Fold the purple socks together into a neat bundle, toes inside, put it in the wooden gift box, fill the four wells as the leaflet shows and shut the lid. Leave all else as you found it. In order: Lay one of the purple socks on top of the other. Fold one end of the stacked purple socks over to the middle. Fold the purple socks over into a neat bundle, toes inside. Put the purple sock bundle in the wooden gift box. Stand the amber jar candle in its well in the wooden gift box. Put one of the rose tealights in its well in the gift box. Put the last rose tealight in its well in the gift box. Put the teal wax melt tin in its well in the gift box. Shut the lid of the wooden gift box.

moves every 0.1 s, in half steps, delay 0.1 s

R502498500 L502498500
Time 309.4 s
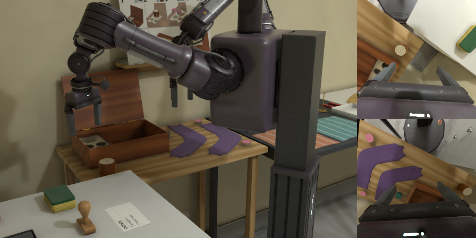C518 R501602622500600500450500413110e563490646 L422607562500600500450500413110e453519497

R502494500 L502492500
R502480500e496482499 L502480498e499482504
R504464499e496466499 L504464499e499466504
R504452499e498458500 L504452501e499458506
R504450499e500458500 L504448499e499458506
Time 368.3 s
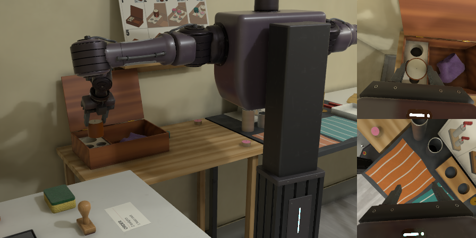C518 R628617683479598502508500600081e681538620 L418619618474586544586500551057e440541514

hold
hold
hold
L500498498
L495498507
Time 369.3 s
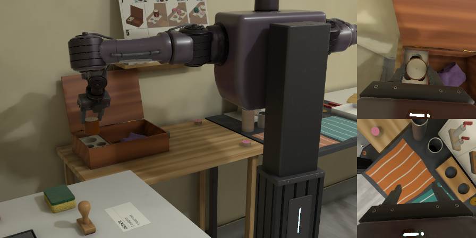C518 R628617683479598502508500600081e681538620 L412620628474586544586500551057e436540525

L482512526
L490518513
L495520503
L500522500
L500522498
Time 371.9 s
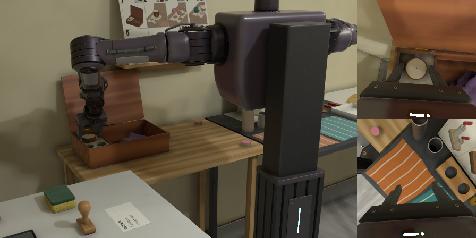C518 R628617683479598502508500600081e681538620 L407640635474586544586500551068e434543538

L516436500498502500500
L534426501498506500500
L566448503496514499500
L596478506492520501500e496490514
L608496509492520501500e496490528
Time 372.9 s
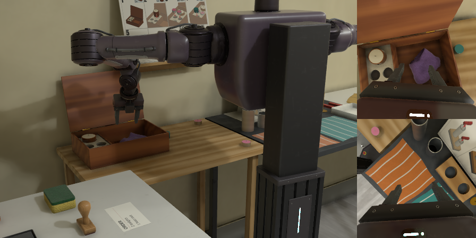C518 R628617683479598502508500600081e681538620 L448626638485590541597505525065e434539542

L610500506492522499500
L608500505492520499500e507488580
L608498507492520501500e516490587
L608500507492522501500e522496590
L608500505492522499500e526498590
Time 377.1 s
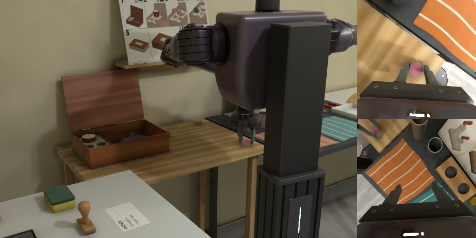C518 R628617683479598502508500600081e681538620 L567652647510598518587500451037e494554618

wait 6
L499498496
hold
hold
hold
L498480498
L494460497
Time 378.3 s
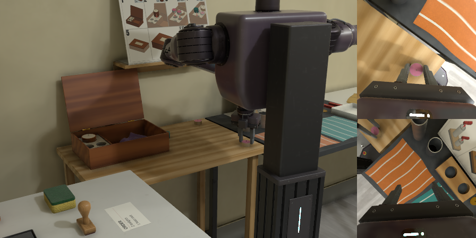C518 R628617683479598502508500600081e681538620 L567652647510598518587500451037e494554618

L479440493
L459430488
L439426485500502500500
L426430481
L416440478500504500500
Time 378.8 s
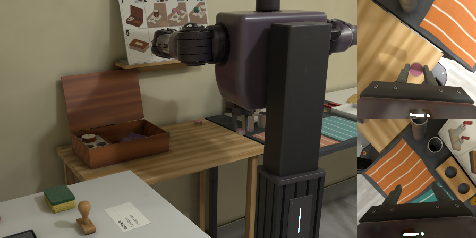C518 R628617683479598502508500600081e681538620 L559636645510598518587500451037e484545616

L409452475
L404470476500502500500
L400486476500504500500e420478440
L397496473500504500500e423484432
L399498474500504500500
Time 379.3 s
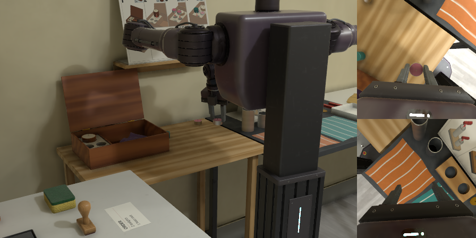C518 R628618683479598502508500600081e681538620 L534625639511598518586500448037e460537603

L397502473500504500500
L397502473500504500500
L397502473500504502500
L398502476500504500500
L396502475500504500500
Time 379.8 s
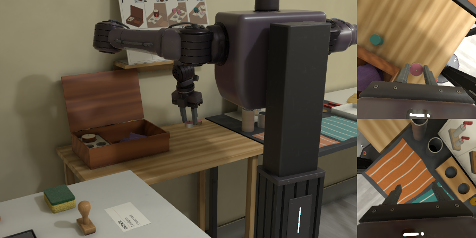C518 R628617683479598502508500600081e681538620 L505626633511598518583500445037e441536578

L395502473
L397502473500504502500
L397502473e489494424
L396500475500504500500e495496433
L396500475500504500500
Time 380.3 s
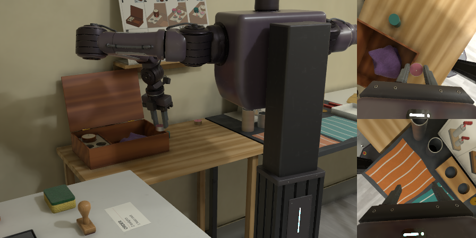C518 R628617683479598502508500600081e681538620 L477627626512598517582501442037e434536553

L399502474500504500500
L399502474500504500500
L396502475500504500500
L396502475500504502500
L398500476500504502500
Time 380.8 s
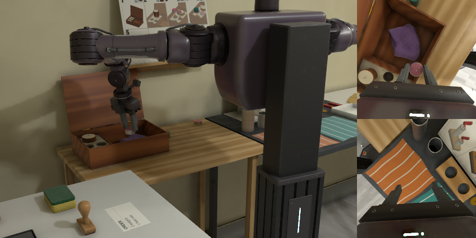C518 R628617683479598502508500600081e681538620 L449627620513598517579500439037e434538537

L398500476500504500500
L399502474500504500500
L401502474500504502500
L404500476500504502500
L412500477e496494526
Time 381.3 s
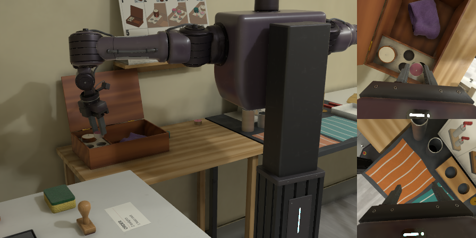C518 R628617683479598502508500600081e681538620 L420628613513598516577500436037e434538534

Re497498506 L434500483500502500500e496490526
L457500490
L478498495500502502500
hold
hold
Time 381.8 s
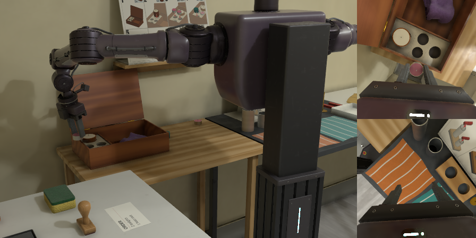C518 R628617683479598502508500600081e681538620 L404628609514598516575500434037e434537539

hold
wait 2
L502498498
L504498499
hold
hold
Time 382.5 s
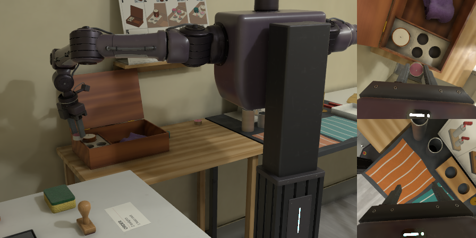C518 R628617683479598502508500600081e681538620 L405628609514598516575500434037e434537539

hold
L512500512
L525504526
L530508532
L530512531
L523518521
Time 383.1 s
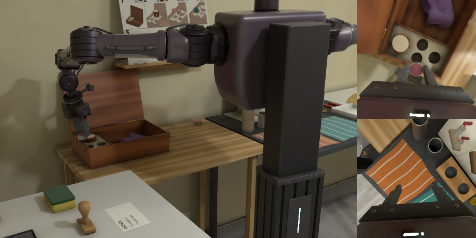C518 R628617683479598502508500600081e681538620 L408629614513598516575500434037e434537541

L513524510
L506526503
L502524500
L501520496
L500514498
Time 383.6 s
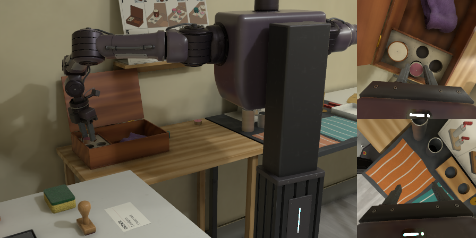C518 R628617683479598502508500600081e681538620 L412636618514598516575500434037e433539545

L500510498
L502508498
L502506498
L500506498
L500508498
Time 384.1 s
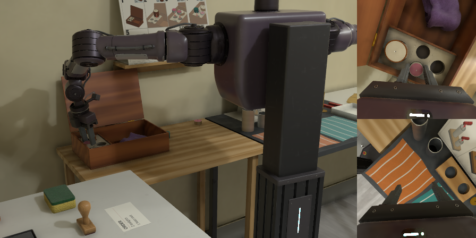C518 R628617683479598502508500600081e681538620 L412639618513598516575500434037e433540546

L502508498500500500511
hold
hold
hold
hold
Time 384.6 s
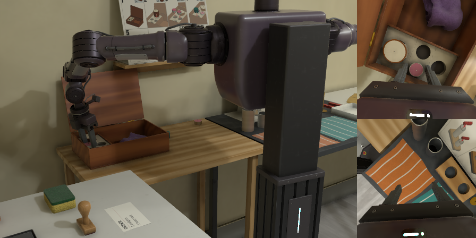C518 R628617683479598502508500600081e681538620 L412641618514598516575500434048e433540546

hold
L500478498
L502458498
L520440503502496500500
L540434506502492500500
L569452512504488501500
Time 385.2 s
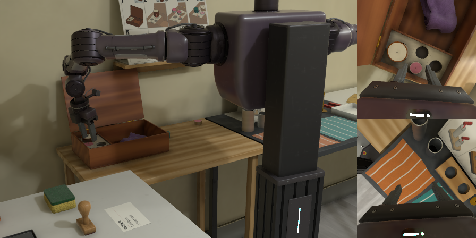C518 R628617683479598502508500600081e681538620 L413633618513598517576501435048e433538543

L593482517506486501503
L604498521506484501500
L604500523506482499500
L603498529508482499500
Re497500504 L600498534508482499500e496494526
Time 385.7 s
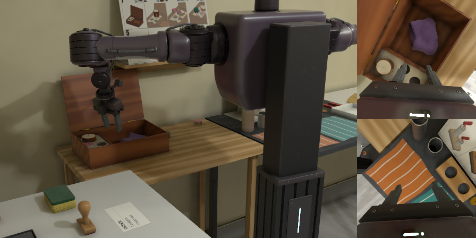C518 R628617683479598502508500600081e681538620 L437627623510597523584504446051e434539536

L597498542508480499500
L592498551508480499500
L589500557508482497500
L584498564510482497503
L579498568510480497500
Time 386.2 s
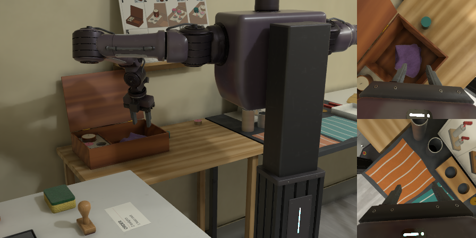C518 R628617683479598502508500600081e681538620 L463627636505595532593507463051e433538549

L579498570508480497504e518500600
L577496571508482497500e524500600
L577496571510482497500e531502597
L577498569510480497500
L575500569510480497500
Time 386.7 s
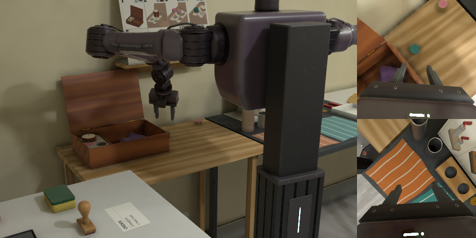C518 R628617683479598502508500600081e681538620 L485627656501592540598507481055e439538574

L572500575510482497500
L570504579508482497503
L561510581508484497500
L555516585510484497504
L546520587510484497500
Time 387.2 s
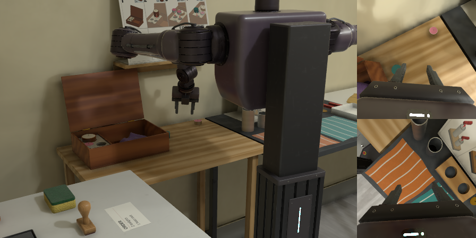C518 R628618683479598502508500600081e681538620 L505628678495588547600506499055e455543598

L540524588508486497500
L533530592508488497500
L527532593508488497500
L524532590508490497500
L521528582508490497500
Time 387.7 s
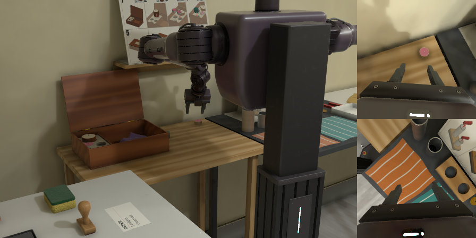C518 R628617683479598502508500600081e681538620 L517636704491585553599503513059e477551613

L514522561508492497500
L509514540506496499500
L499504518
L495498503
hold
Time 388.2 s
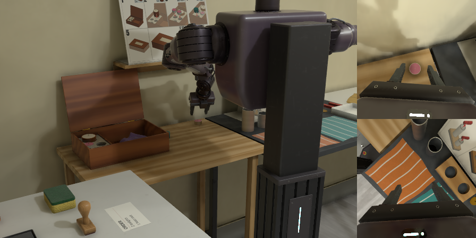C518 R628617683479598502508500600081e681538620 L521642719489582556598500519059e495557617

hold
hold
hold
hold
L495496493
hold
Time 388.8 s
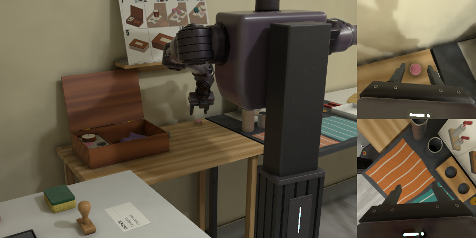C518 R628617683479598502508500600081e681538620 L521642719489582556598500519059e495557617

hold
hold
hold
L500510498
L500520498500500500497
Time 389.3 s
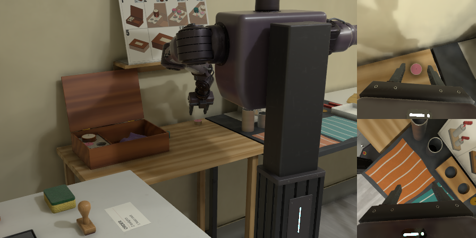C518 R628617683479598502508500600081e681538620 L520642719489582556598500519059e494557617

L500530498
L500532498
L500528498
L501520496
L499510496
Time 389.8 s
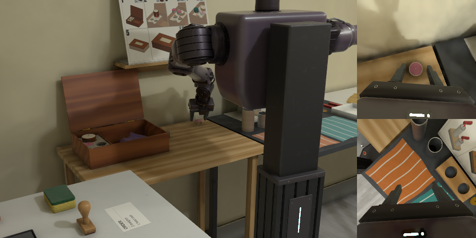C518 R628617683479598502508500600081e681538620 L521650720489582556598500519056e500562617

hold
hold
L499496496500500498479
hold
hold
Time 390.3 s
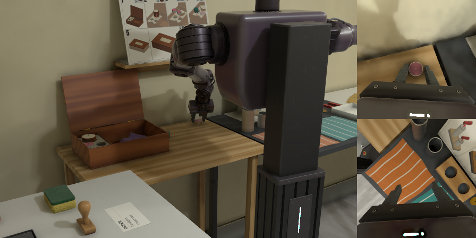C518 R628617683479598502508500600081e681538620 L521652720489582556598500519037e501563616

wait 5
L499496494
hold
hold
hold
L499480494
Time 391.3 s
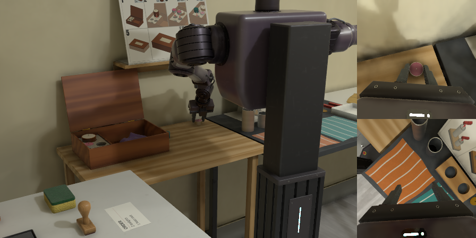C518 R628617683479598502508500600081e681538620 L521651720490582556598500519037e501563616

L499460490
L496446471500502500500
L495442449500506500500
L492442428498508500500e413456484
L492444414496510499500
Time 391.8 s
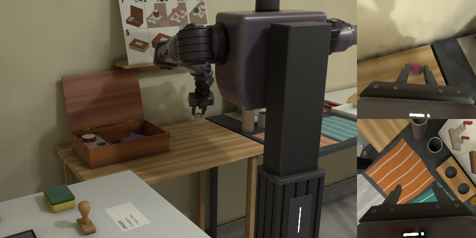C518 R628617683479598502508500600081e681538620 L520640712491582556599500516037e487556616

L489448408496512501500
L483452405498514500500
L469458407498516500500
L452468410498516500500
L437480418498518500500
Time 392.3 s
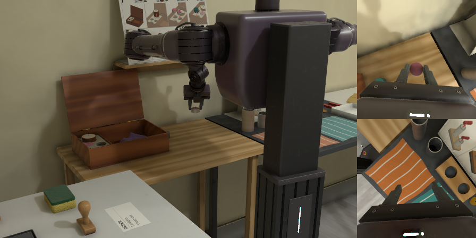C518 R628617683479598502508500600081e681538620 L515626688498583556600500503037e463546605

L426492425498518500500
L419498432498518500500
L414500437500518500500e441484407
L414502439500520498500
L416502440500520498500
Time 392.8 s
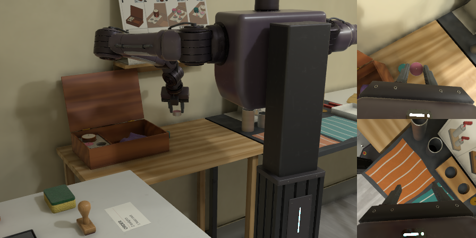C518 R628617683479598502508500600081e681538620 L493625669507583555599500486037e442541581

L414502439502518500500
L414500439502518500500
L414502439500518500500
L414502439500518500500
L414502439500518498500
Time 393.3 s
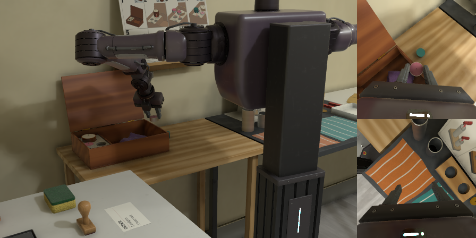C518 R628617683479598502508500600081e681538620 L470626653517583553595500469037e434540552

L416502440500518498500
L414502439500518500500
L414502439500518500500
L416502440500518500500
L416502440500518500500
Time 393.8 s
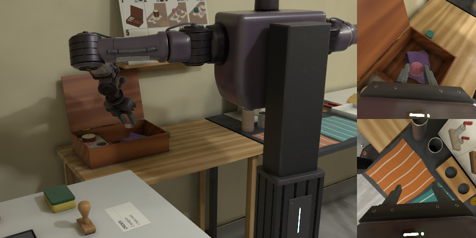C518 R628617683479598502508500600081e681538620 L446626637527582550588499453037e434540533

L416502440502518500500
L416502440502518500500
L419502442500518500500
L423502445500516500500
L441500457500512500500
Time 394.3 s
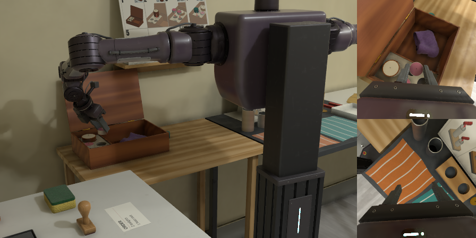C518 R628617683479598502508500600081e681538620 L423627621535582545579500439037e436540528

L460500470500508500500
L480498485
L495498495500502502500
hold
hold
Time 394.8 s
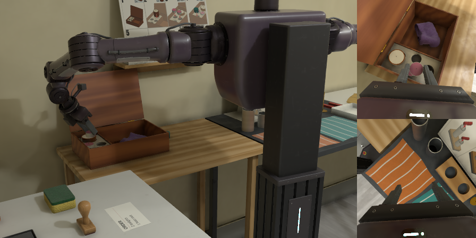C518 R628617683479598502508500600081e681538620 L415627615538582543576500434037e435540530

hold
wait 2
L504500501
hold
hold
L504500501
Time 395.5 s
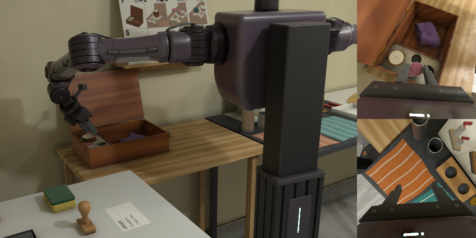C518 R628617683479598502508500600081e681538620 L415627616537582543576500435037e435540530

L512500512
L523502523
L530508531
L528514530
L521518523
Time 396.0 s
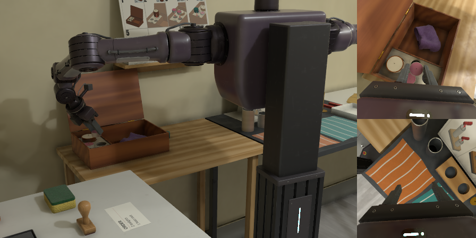C518 R628617683479598502508500600081e681538620 L420629621537582543576500434037e435541532

L510524512
L506526503
L502524498
L501520496
L500514498
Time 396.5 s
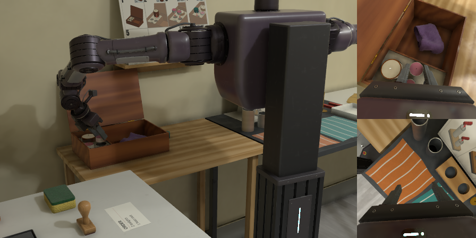C518 R628617683479598502508500600081e681538620 L422636624538582543576500435037e434542536

L502510498
L502508498
L500508498
L500508498
L500508498
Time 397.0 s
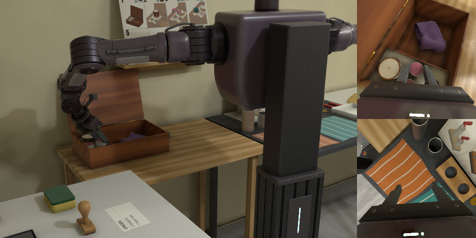C518 R628617683479598502508500600081e681538620 L422639624537582543576500435037e434543537

L502506498500500500511
L502502498
hold
hold
hold
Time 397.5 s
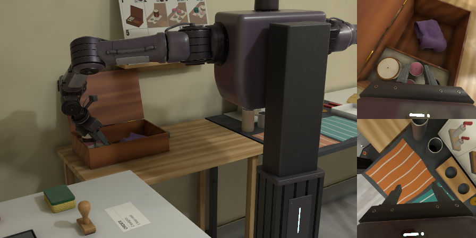C518 R628617683479598502508500600081e681538620 L422640624537582543576500435038e434543538

hold
hold
hold
L500480498
L502460498
L510440499498498500500
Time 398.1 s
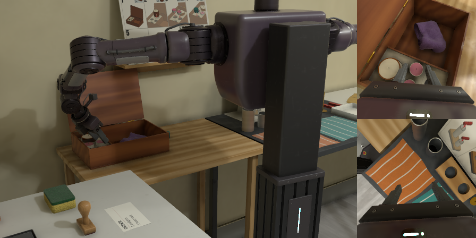C518 R628617683479598502508500600081e681538620 L422638624537582543576500435048e434543537

L524430503496498501503
L555448510495496503500
L583474516495494503505
L596492520493494503500
L595498526493494503500
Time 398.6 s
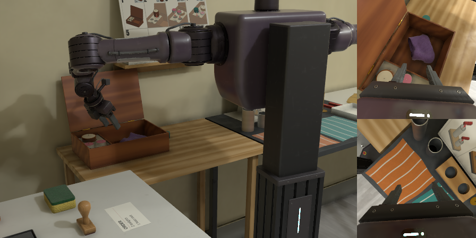C518 R628617683479598502508500600081e681538620 L436626627534584542578499438053e435540530

L592500535493494503500
L589500545493494503504
L583500552495494505500e491498563
L581500556495494505500e496494574
L579498558495494503500
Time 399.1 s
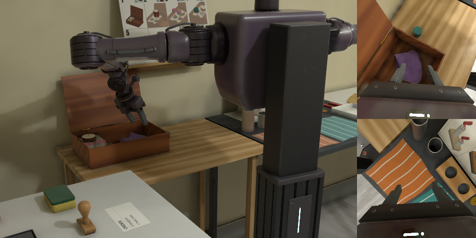C518 R628617683479598502508500600081e681538620 L460626639528588538582499443057e434541539

L576500559493494503504
L576502561493494503500
L572506563495494505500
L557522567495494505500
L539540570495494503503
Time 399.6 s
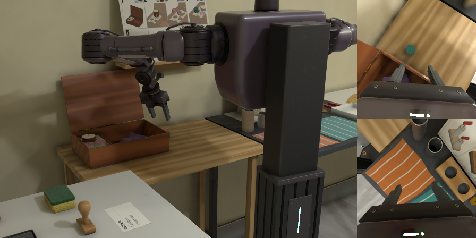C518 R628617683479598502508500600081e681538620 L481628656522591534585499447061e436541564

L517554565498494502500
L500558557497496504500
L494546542
L494528525
L495514509502498500500
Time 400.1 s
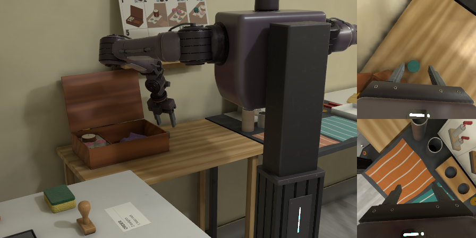C518 R628618683479598502508500600081e681538620 L484641672519593532587499451064e445547585

hold
hold
hold
hold
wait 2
L497498495
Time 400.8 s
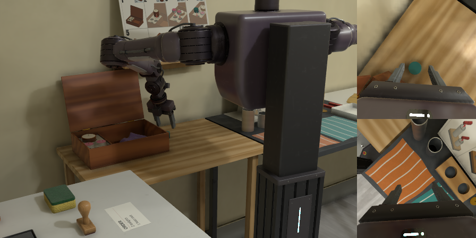C518 R628617683479598502508500600081e681538620 L484642673518593533587500451064e446549586

hold
hold
hold
L498516500500500500497
L498534500500500500495e512510516
